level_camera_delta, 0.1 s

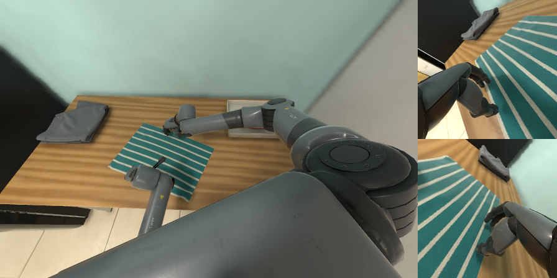R -196 648 434, 0 100 -1, -93 0 38, 56, tips 17 10 124, 27 83 125, 6 83 124, -16 83 121. L -301 649 191, 0 100 -1, 92 0 -40, 56, tips 17 -11 124, 27 -83 125, 6 -83 124, -16 -83 121. Base. Head -22 58. Camera 1487, 0 85 53, 100 0 0

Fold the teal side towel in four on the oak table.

R501502500500500499501t500500500i500500500m500500500r500500500 L500500500500500500501t500500500i500500500m500500500r500500500 B500500500 E501500
